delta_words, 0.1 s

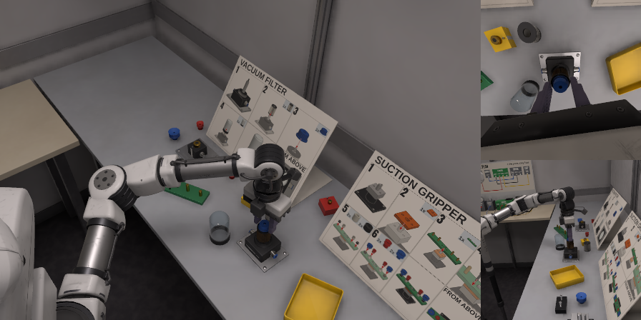R 73 891 649, 1 100 0, 76 -1 -65, 36. Camera 1010, 1 71 70, 100 -1 0

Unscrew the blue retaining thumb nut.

R right 0 cw 28
